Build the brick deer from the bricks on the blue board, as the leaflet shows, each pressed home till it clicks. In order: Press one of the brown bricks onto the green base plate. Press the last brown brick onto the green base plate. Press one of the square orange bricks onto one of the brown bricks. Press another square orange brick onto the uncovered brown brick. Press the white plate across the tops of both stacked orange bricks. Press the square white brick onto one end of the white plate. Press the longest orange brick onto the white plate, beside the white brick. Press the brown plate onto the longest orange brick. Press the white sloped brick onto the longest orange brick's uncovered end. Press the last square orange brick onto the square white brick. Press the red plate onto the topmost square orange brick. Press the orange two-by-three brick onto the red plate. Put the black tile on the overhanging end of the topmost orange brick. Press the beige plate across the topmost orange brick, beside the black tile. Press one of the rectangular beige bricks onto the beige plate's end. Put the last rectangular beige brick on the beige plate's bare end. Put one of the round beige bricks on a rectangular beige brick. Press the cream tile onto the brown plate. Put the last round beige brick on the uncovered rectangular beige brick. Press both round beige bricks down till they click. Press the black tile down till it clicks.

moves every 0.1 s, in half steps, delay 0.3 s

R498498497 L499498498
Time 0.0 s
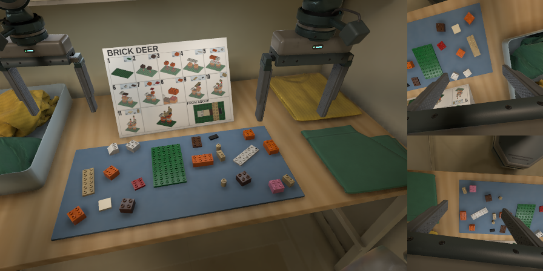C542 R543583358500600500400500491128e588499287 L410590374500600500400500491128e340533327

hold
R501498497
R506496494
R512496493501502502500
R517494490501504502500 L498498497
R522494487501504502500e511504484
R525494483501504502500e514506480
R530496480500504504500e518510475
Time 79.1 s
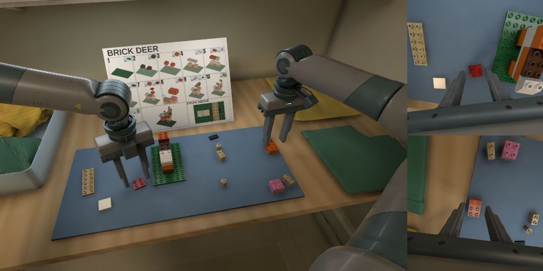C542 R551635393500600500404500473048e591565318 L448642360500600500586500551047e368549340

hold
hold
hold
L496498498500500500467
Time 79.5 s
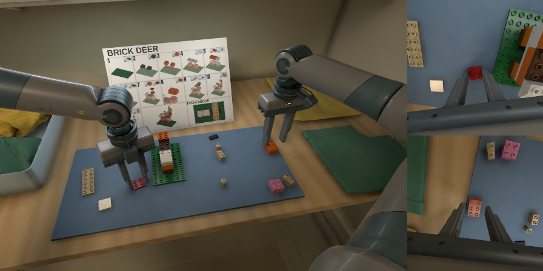C542 R551635393500600500404500473048e591565318 L448644360500600500586500551032e369551341

hold
L499492498
L501460502500504500500e506476499
L505422509500508500500e509450495
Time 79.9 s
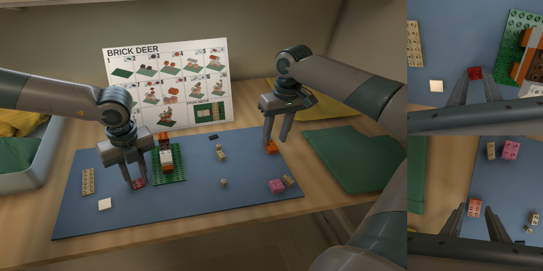C542 R551635393500600500404500473048e591565318 L448644360500600500586500551031e368551341

L515388526500516500500e518438494
L529374545500522500500
L545380571500528500500
L556398590500532500500
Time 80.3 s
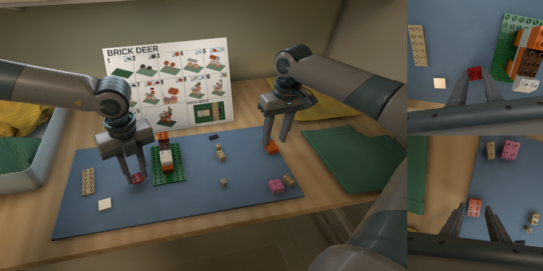C542 R551635393500600500404500473048e591565318 L448636361500600500587500549031e369547340

L564432604500532500500
L565466605502530499500
L548510581503522501500
L530538550504514500500
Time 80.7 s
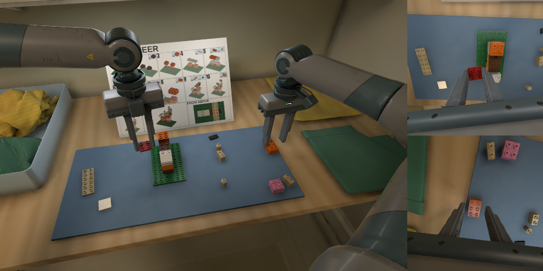C542 R551635393500600500404500473048e591565318 L457617374500600499594500533031e377539340

L511538522
L502520508
hold
hold
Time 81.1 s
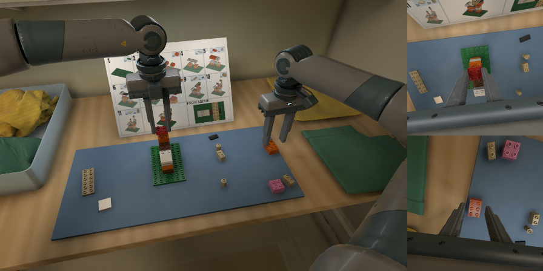C542 R551635393500600500404500473048e591565318 L465618387500600499598501521031e392542342

hold
L499504494501500497500
L499510491502500496500
L499510494502500496500
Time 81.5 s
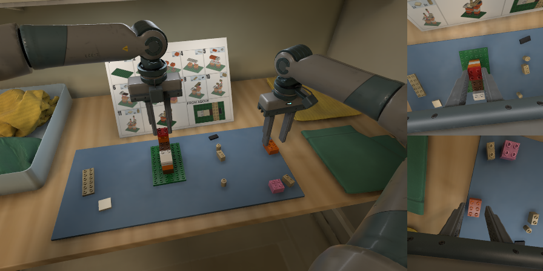C542 R551635393500600500404500473048e591565318 L465620388500600500598500520031e393544342

L498504501
L498502504
L496502505
L496502500
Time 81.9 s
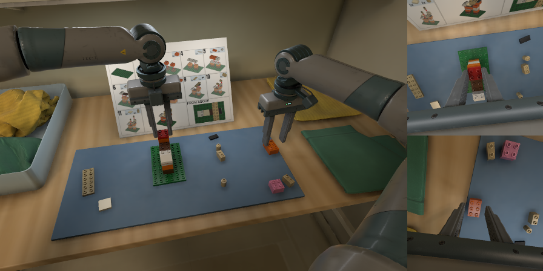C542 R551635393500600500404500473048e591565318 L465621387502600501598498520031e391545342

L495502496
L496502493
L498502492
L499506494
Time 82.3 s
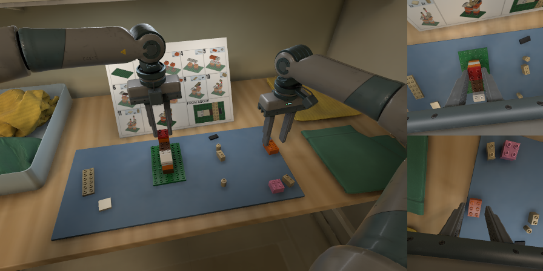C542 R551635393500600500404500473048e591565318 L465621388502600501598498520031e392545342

L498510497
L498516497
L498520497
hold
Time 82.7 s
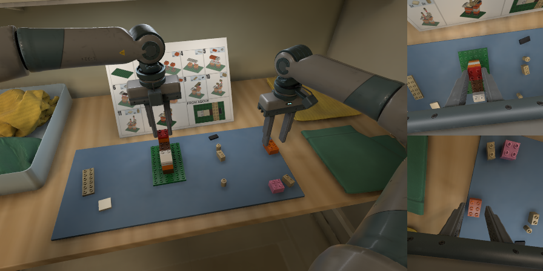C542 R551635393500600500404500473048e591565318 L465621388502600502598498520031e391545342

hold
L498508497
L498502497
L498500497
hold
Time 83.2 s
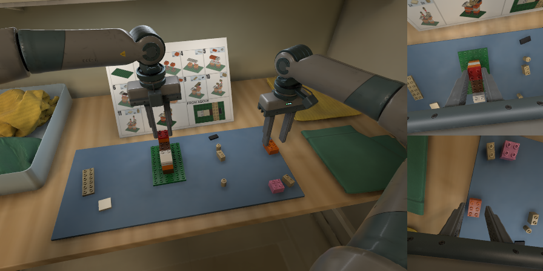C542 R551635393500600500404500473048e591565318 L465622388502600501598498520031e391546342

hold
R499522498
R499544498
R499546498
R499530498
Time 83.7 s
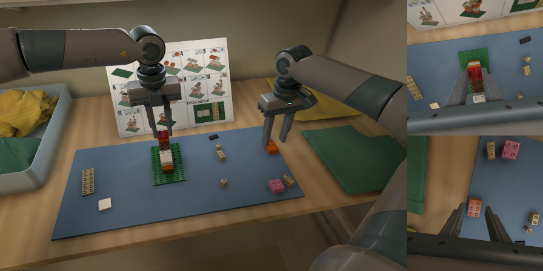C542 R551635393500600500404500473048e591565318 L465622388502600501598498520031e391546342

hold
R499502498500500500460 L498500497500500500513
R501498497500500500460
R501498497500500500460
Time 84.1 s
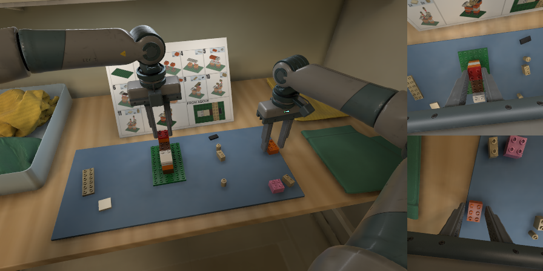C542 R551642393500600500404500473048e591568318 L465622388502600501598498520031e391545342

R499498498500500500490
R496492498500500500490 L496492498
R482464497500500500490 L492464495500506500500
R460434496 L482436490500514500500
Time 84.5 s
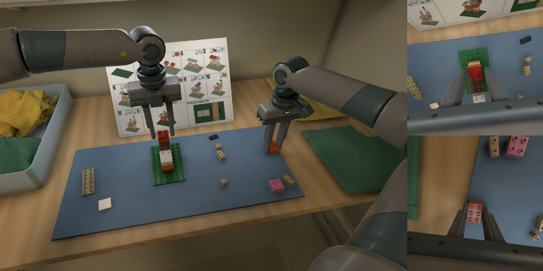C542 R551643393500600500404500473031e591568318 L465622388502600501598498520044e391546342

R424412494500502500500 L448430475500534500500
R394408491500502500500 L413446459500552500500
R371418491500502500500 L391472451500566500500
R359428491500504500500 L388494448498570501540
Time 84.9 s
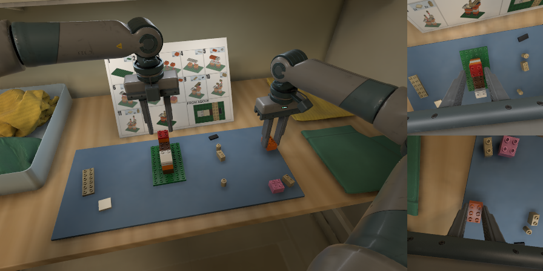C542 R545634393500600500404500474031e590565320 L462614386502600501599498512044e387541341

R354440489e427470565 L392510448498572501540
R351450489498504501500 L398520449498572501540
R348458488 L401530452498572501528
R347466489500504500500 L404538452499572503500
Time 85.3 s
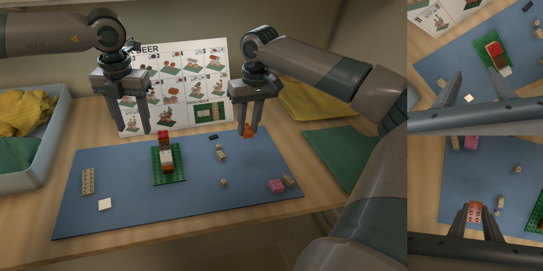C542 R522621391500600501403500476031e580560329 L443612378502600501596498472084e366539338

R345472490e396484564 L408548455499572503500e416532473
R345478490500504500500e391484560 L411558456499572503500e420536471
R349486490e387486553 L415570460498570501500
R357496490501504502500 L425580463498564501500
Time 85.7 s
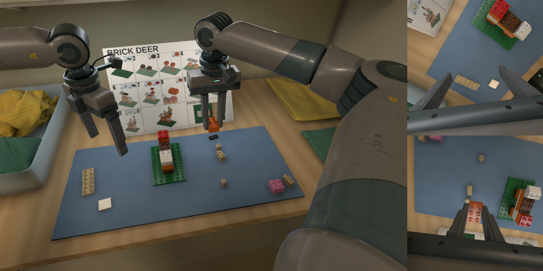C542 R498616390500600500403500478031e568557338 L429617371501600500578499437112e353543335

R384508490501502502500 L443578471500552500500
R419518493 L462566479501540502500
R456518493 L481542488501524502500
R482510497 L494520494
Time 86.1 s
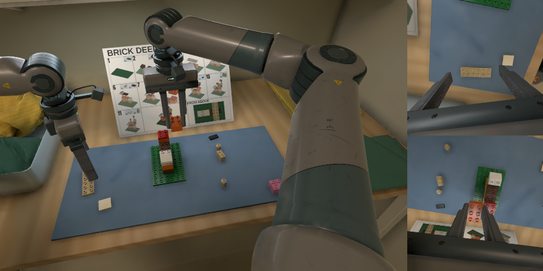C542 R470614388501600500402501480031e545555349 L413631364501600500543500410112e337553328

hold
hold
hold
hold
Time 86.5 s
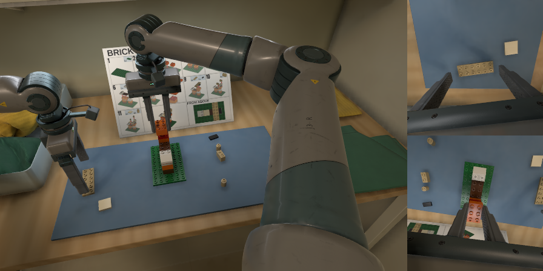C542 R464617388500600500402500480031e541556350 L411637362500600500533500406112e335556327

hold
R503498498 L502498499
R505500497
R503500498
L502498499
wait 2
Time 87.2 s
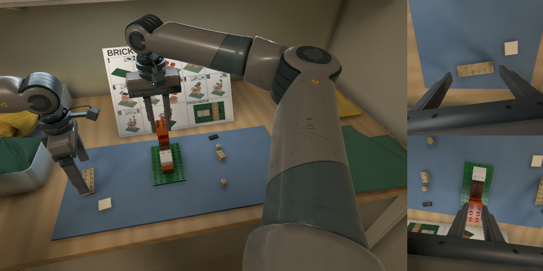C542 R465617388500600500402500480031e541556350 L411637362500600500533500406112e335556327

hold
R501502502
R502504503
R501506502
R500502496
R500500493
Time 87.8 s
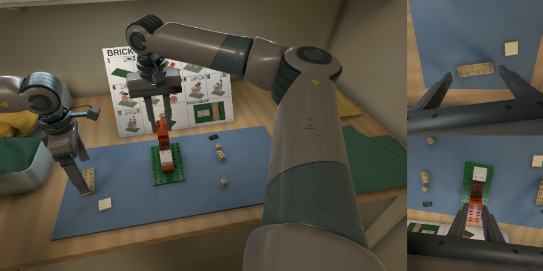C542 R465617388500600500402500480031e541556350 L411637362500600500533500406112e335556327

R502500492
R504500495
R503500501e498494501
R502500503e497498502
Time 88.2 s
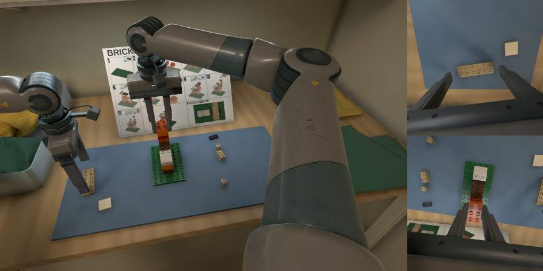C542 R465618388500600500402500480031e541557350 L411637362500600500533500406112e335556327

R499502505e490500503
R498504501
R499508498
R499512498
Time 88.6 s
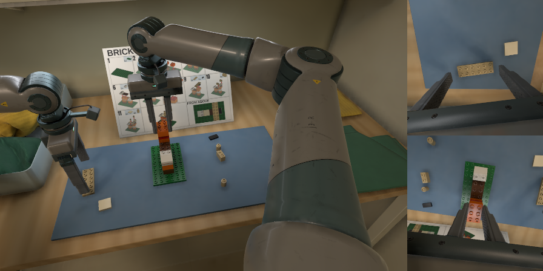C542 R465618388500600500402500480031e542556350 L411637362500600500533500406112e335555328

R501518497
R501518497
hold
R499506498
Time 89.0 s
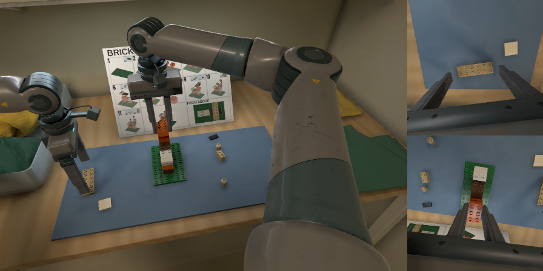C542 R465618388500600500402500480031e541556350 L411637362500600500533500406112e335555328

R499500498
R499498498
hold
hold
R499498498501500502513
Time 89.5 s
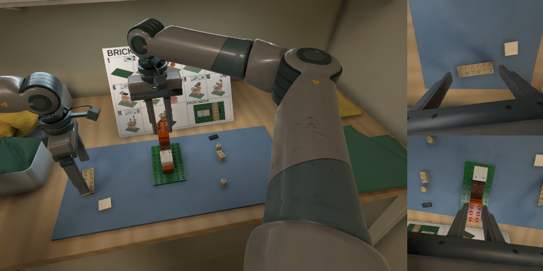C542 R465619388500600500402500480031e541557350 L411637362500600500533500406112e335556328

hold
hold
hold
R501492497
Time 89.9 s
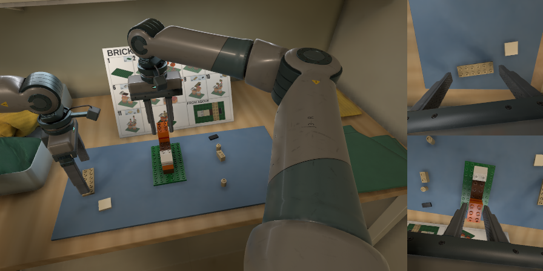C542 R465619388500600500402500480044e541557350 L411637362500600500533500406112e335555328

R506466499
R517442506500498500500
R550446526500492500500
R587472544499488498500
R611508557500484500500e553504480
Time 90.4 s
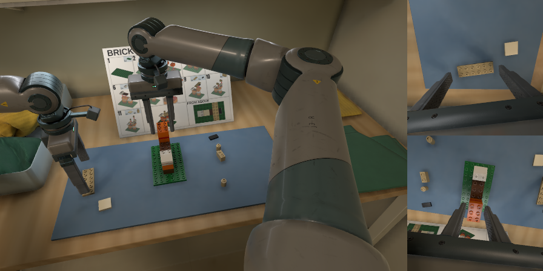C542 R465617388499600500402499480044e542556350 L411637362500600500533500406112e335555328

R619532562500480500504
R615554560502480499500
R606568556502480499500
R590584546502480499500
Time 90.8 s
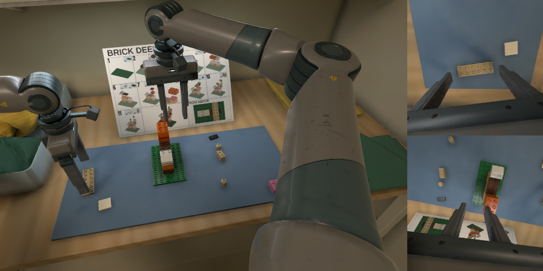C542 R477612395500600500404500474044e548554348 L411637362500600500533500406112e335556328

R575590539502482499500
R553584527502486499500
R535568516502490499500e503530498
R519542508e497516502
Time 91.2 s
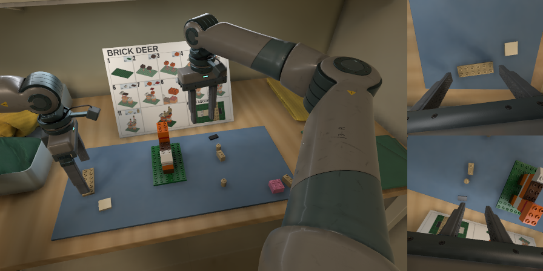C542 R498625406499600500408499460048e557562344 L411637362500600500533500406112e335556327

Re495506503
hold
hold
L499496498
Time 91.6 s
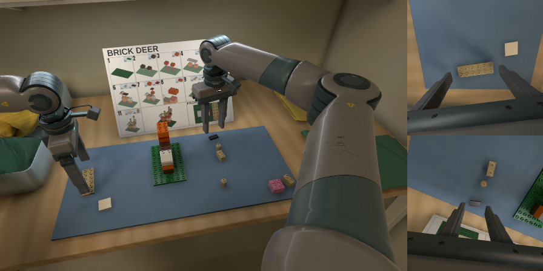C542 R504636409500600500411500455048e559566343 L411637362500600500533500406112e335555328

hold
hold
hold
R496498498
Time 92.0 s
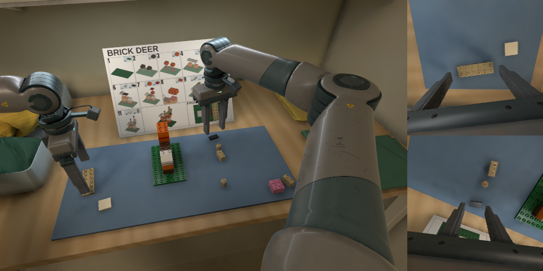C542 R504637409500600500411500455048e559566343 L411637362500600500533500406112e335556327

hold
hold
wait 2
R500524496
R500546496e492522502
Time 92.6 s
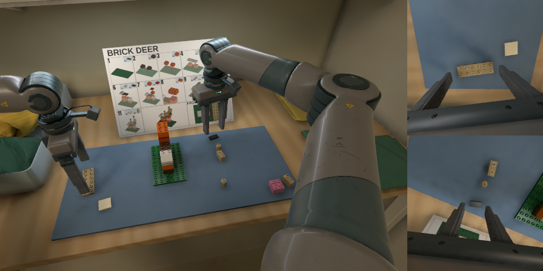C542 R504637409500600500411500455048e559566343 L411637362500600500533500406112e335556327

R500548496
R499528498
hold
hold
hold
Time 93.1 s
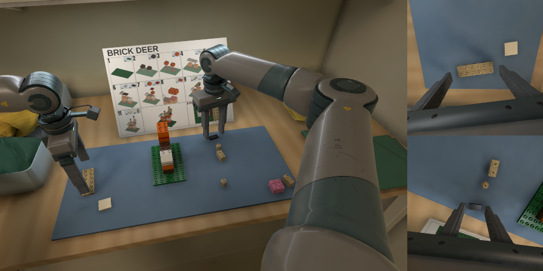C542 R504642409500600500411500455048e558568343 L411637362500600500533500406112e335555328

R501498497500500500485
hold
hold
hold
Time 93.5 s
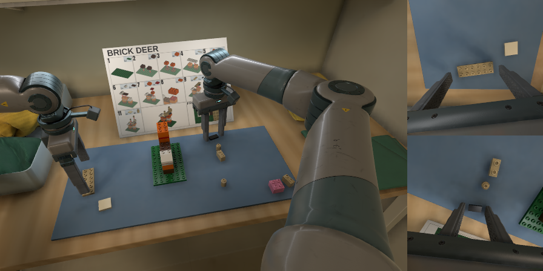C542 R504644409500600500411500455047e558569343 L411637362500600500533500406112e335555328

R499498498500500500497
hold
R499498498500500500490
R498498497500500500490
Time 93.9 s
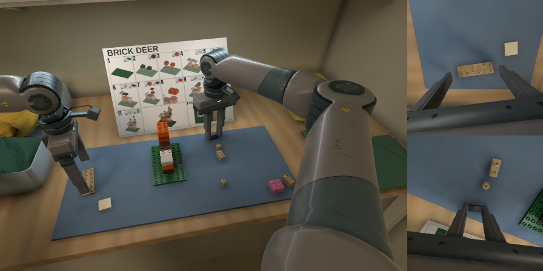C542 R504644409500600500411500455033e558569343 L411637362500600500533500406112e335555328

R498492497500500500490
R494466494500502500500
R486432492500504500500
R466404486500508500500
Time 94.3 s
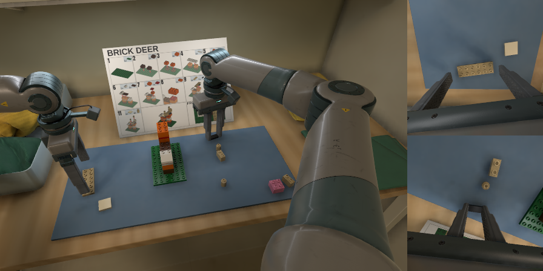C542 R504644409500600500411500455032e558569343 L411637362500600500533500406112e335555328

R444390477500514500500e471446515 Le504502502
R422392470499518498500e461444516
R408400464499520498500e451446520
R397416459499520498500
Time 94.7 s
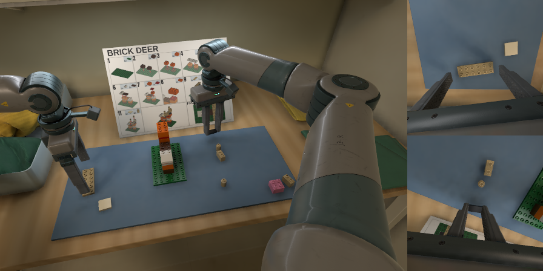C542 R501635408499600500409500457031e558565344 L411637362500600500533500406112e335555328

R387428456500520500500
R386450454500520500500
R393466457498518501500
R414490465498512501500
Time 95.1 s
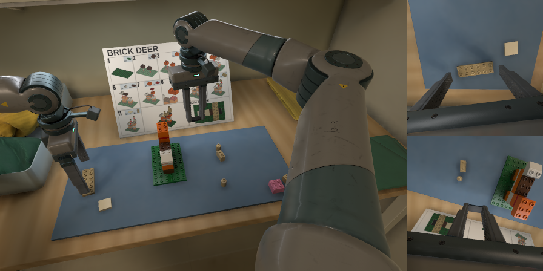C542 R486618403500600500405500468031e551555347 L411637362500600500533500406112e335555327

R441510475498508501500
R470514485
R489508493501502502500
hold
